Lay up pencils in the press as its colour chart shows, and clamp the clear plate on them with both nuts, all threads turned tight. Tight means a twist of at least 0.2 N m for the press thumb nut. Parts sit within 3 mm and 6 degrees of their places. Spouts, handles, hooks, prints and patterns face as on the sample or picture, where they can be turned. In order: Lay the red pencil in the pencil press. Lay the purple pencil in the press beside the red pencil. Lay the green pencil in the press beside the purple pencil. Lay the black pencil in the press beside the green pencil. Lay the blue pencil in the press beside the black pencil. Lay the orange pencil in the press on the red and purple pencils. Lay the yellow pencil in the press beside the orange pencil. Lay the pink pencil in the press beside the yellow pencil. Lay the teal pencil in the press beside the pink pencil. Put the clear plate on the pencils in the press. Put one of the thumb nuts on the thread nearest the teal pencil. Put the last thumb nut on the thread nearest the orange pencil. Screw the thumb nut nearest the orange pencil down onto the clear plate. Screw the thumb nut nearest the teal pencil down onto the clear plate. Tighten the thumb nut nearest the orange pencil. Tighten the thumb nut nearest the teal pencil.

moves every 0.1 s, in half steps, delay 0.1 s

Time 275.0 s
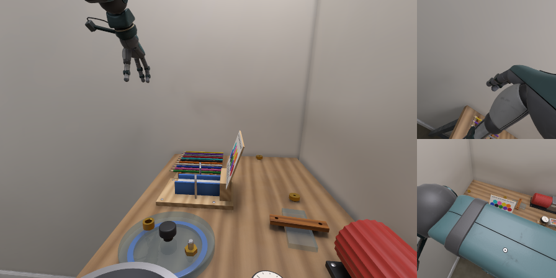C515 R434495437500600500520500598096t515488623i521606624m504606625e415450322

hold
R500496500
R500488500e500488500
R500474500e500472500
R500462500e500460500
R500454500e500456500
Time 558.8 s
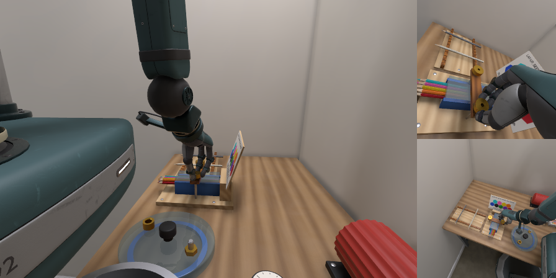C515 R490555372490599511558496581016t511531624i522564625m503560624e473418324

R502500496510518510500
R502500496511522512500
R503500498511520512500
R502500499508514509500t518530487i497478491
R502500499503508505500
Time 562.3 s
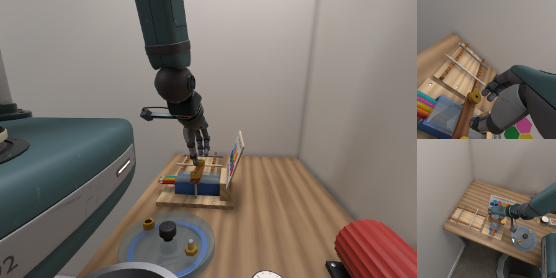C515 R491548388512599507525490596043t515517625i521576626m504576625e469417324

R498500526492472481500
R497500524492474481500
R499502523493476483500
R499512516495484489500
R498520508497492495500
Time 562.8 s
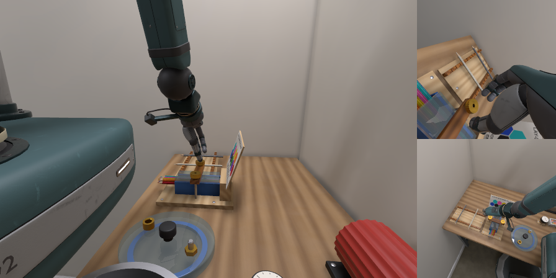C515 R492548394527596504500496600043t515517625i521576626m504576625e468418326

R499526503499496498500
R500530500
R499520498
hold
hold
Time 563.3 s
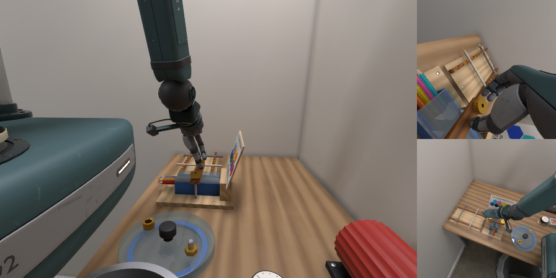C515 R492554395529596504498497600043t515517625i521576626m504576625e469423331

R500500500
hold
R500500500t500506500i500495500m500495500
hold
Rt500505500i500495500m500495500
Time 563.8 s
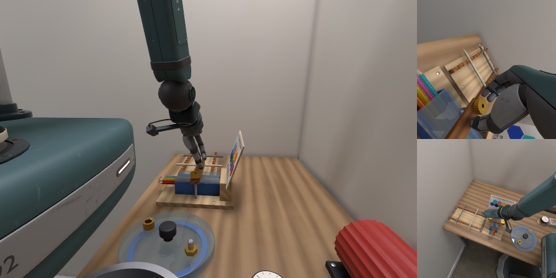C515 R491554395529596504498497600038t515520625i521574626m504573625e469423331

Rt500505500i500494500m500495500
Rt500505500i500495500m500495500
Rt500505500i500494500m500495500
Rt500506500i500494500m500495500
Rt500506500i500497500m500495500
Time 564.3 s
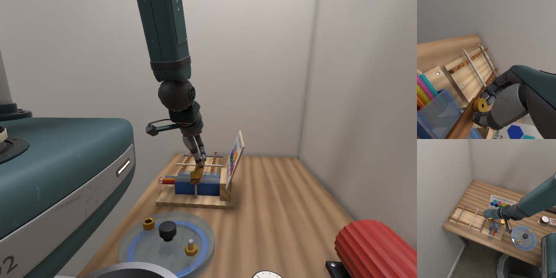C515 R491554395529596504498497600024t515527625i521566626m504566625e469423331

Rt500500499i500500499m500495500
Ri500500499m500494500
Rt501510498i500493499m500498499
Rt502521494i499486496m500496497
Rt502526492i499484495m500494496
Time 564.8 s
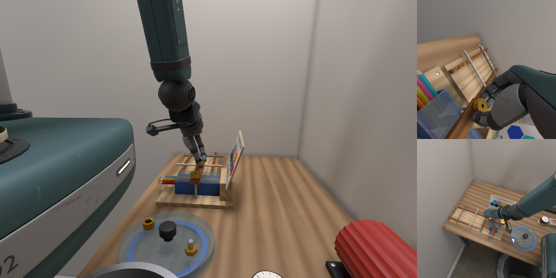C515 R491554395529596504498497600020t515528625i521565626m504562626e469423331

Ri499484495
hold
Rt502523492
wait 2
R503500501502510506500
R503498501503520515500
R504498499504526519500
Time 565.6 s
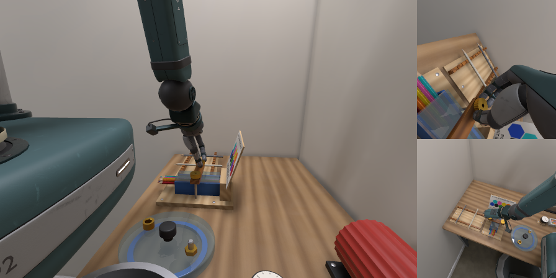C515 R491554395525597503503496600018t515530624i522564626m504562625e469423331

R506500501503528522500
R507500500503530522500t504524492i499483494m501493497
R507498500505530521500t506527490i498482493m501491496
R506500498504526519500t507530489i498481493m501490496
R506500498503520515500t509531488i498480492
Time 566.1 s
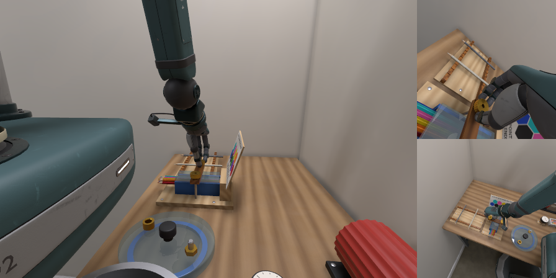C515 R491554395506600503529496596018t511530624i522563625m504562625e471423331

R503500498501512509500m500490496
hold
hold
R502500499502506503500t511531488
R503500498504514509500
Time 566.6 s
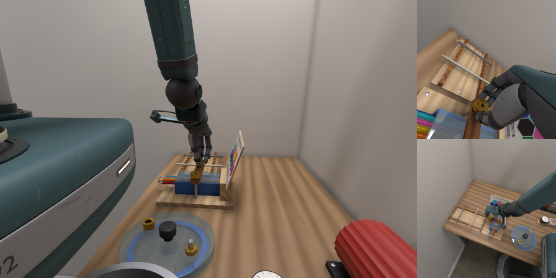C515 R492555395501600503536497593016t511530624i523563625m504561624e471423331

R503500498506520513500
R503500498507520514500
R503500498506518513500t513531488i497479492
R503500498504514509500
R502500499503508505500t515531488
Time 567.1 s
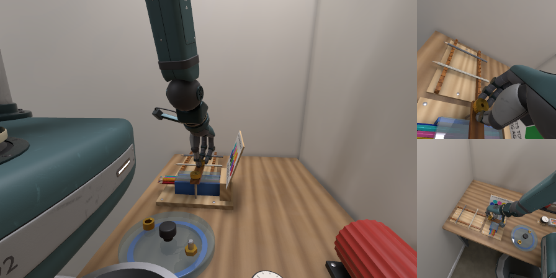C515 R492555394491599509551497586016t510531624i522563626m504561624e472423330

hold
hold
R502500499503508505500t516531487
R502500496507516510500
R502502496509520513500t518531487
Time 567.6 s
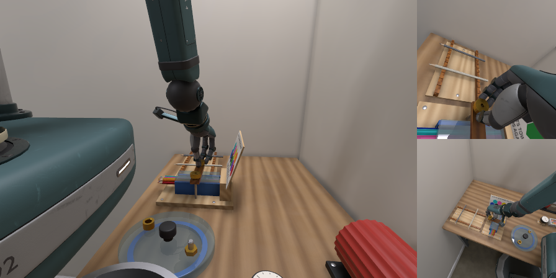C515 R492554394488599512555496583016t509531624i521563626m504561624e472423330

R502502496511520512500
R502502496510518510500
R502502496507516510500t520531487i498478491
R503502498505510507500
hold
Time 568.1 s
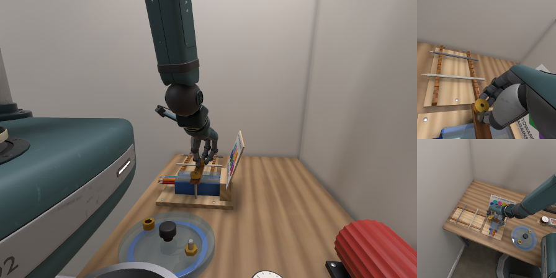C515 R492554394481596521567496574015t508532624i520564626m504561625e473423331

hold
Rt519530487i501477491m500495498
Rt513523492i501482494m500497499
R498500501501504502500t506508498i500494498m500499499
R497500502503506505500t500499500i499501500m500501500
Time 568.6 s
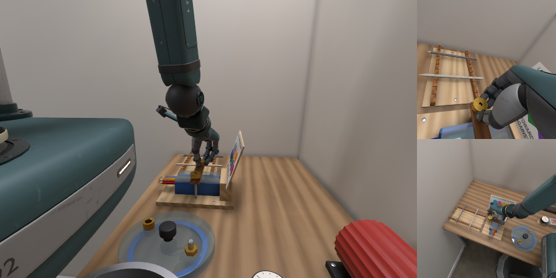C515 R492555394481596522568496573014t510532624i519565626m504559624e473424331

R498502501506508505500t500497500i499503500m500503500
R500502500506508505500t502495500i499504500m500504500
R500502500506508505500t506484500i501513499m501511500
R498502501505506504500t508482501i502511499m501514501
R500502500504504502500t507484500i502505499m500514501
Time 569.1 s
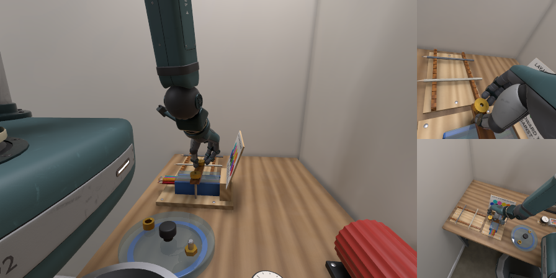C515 R492555394478594528573496568033t512523624i519575626m504568624e473424331

Rt503495500i502499500m500506501
Rt500502500
Rt499504501
hold
hold
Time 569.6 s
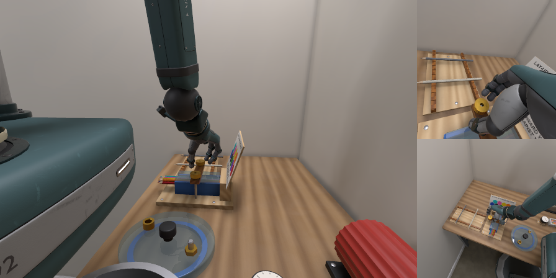C515 R492555394478593529574496567045t515516624i521576625m504577625e474424331

R499482498t500492500i500509500m500509500
R499466498
R499460498
R497464499497498499500i500503500
R489470498494488495500
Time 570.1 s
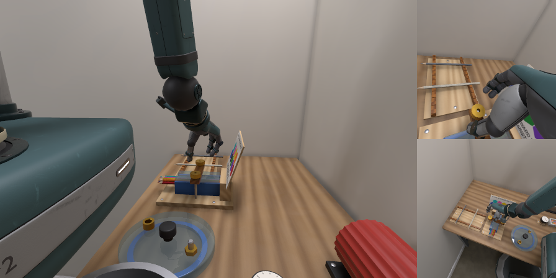C515 R492548394478593529574496567061t515509624i521585625m504585625e472420327

R481474496489480488500
R474472494487474485500
R469472494487472485500
R469474494487470485500
R469474494485470486500
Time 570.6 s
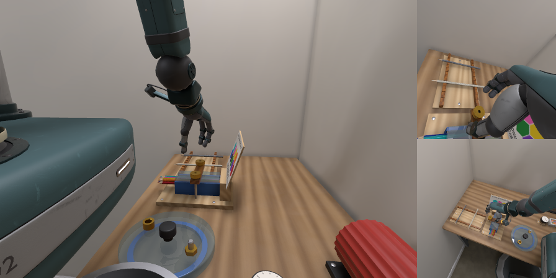C515 R487541392485598516558496581062t515508624i521585625m504585625e467414321

R469472494485470486500
R469472494485470486500
R468474495487470487500
R468474495487470487500
R468474495488468486500
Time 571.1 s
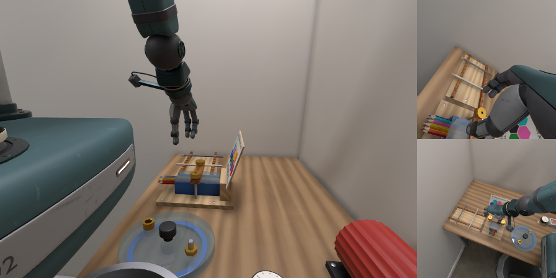C515 R479534390496600500533501594062t515508624i521585625m504585625e462409314

R469474494488470486500
R472478495488472489500
R478482496490478492500
R486490497495488496500
hold
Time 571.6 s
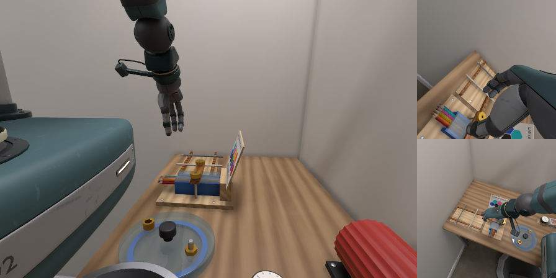C515 R473529388507599491510508599062t515508624i521585625m504585625e458407308

hold
hold
hold
hold
hold
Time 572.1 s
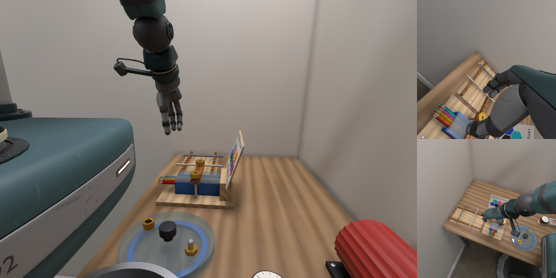C515 R473528388507599491510509599062t515508624i521585625m504585625e457406308

hold
hold
hold
hold
hold
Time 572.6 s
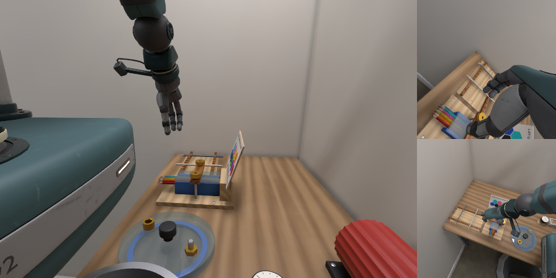C515 R473529388507599491510509599062t515508624i521585625m504585625e457406308

done
